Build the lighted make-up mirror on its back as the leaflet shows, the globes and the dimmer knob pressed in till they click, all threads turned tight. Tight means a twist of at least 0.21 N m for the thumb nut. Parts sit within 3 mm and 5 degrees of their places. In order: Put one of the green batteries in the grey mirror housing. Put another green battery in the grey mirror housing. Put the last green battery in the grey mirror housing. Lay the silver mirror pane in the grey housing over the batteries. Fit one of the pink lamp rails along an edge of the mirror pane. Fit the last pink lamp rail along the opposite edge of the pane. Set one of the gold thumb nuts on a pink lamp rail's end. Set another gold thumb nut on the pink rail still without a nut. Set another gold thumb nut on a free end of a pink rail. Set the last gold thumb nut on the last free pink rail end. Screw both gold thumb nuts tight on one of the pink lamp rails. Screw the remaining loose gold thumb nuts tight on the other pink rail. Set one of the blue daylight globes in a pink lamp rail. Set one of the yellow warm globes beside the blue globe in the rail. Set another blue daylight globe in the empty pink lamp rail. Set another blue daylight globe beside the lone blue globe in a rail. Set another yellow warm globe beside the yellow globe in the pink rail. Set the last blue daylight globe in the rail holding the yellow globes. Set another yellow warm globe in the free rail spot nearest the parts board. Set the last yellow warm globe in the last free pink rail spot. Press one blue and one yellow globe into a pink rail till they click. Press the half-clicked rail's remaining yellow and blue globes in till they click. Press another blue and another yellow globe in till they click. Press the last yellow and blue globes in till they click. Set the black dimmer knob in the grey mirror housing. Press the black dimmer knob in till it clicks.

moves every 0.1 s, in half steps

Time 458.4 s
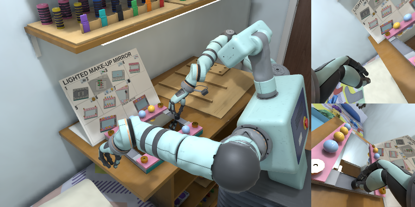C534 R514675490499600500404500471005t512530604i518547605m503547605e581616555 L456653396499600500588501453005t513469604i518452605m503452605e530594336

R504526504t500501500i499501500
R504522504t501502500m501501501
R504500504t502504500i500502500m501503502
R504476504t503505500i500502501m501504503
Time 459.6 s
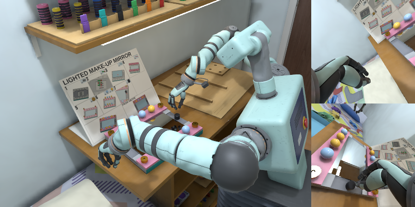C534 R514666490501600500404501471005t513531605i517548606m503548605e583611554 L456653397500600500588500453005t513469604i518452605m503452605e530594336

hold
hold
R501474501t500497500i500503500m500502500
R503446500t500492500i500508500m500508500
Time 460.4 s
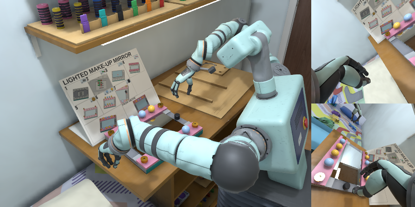C534 R522648489500600500404500471044t513511605i517568606m503568605e590602553 L456654397500600500588500453005t513469604i518452605m503452605e530594336

R575484487e547480504
R559494489
R534498494
hold
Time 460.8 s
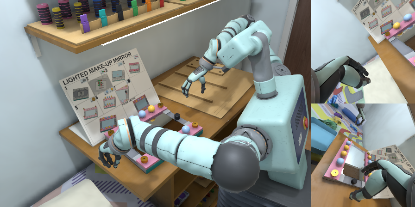C534 R532647487500600500404500471060t513503605i517576606m503575605e598599554 L456653397500600500588500453005t513469604i518452605m503452605e530594336

hold
hold
hold
hold
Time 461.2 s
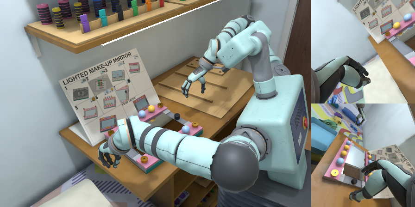C534 R532647487501600500404501471060t513503605i517576606m503575605e598599554 L456653397500600500588500453005t513469604i518452605m503452605e530594336

hold
hold
hold
hold
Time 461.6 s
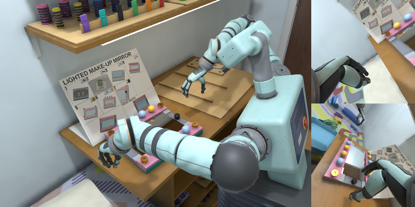C534 R532647487501600500404501471060t513503605i517576606m503575605e598599554 L456653397500600500588500453005t513469604i518452605m503452605e530594336

done
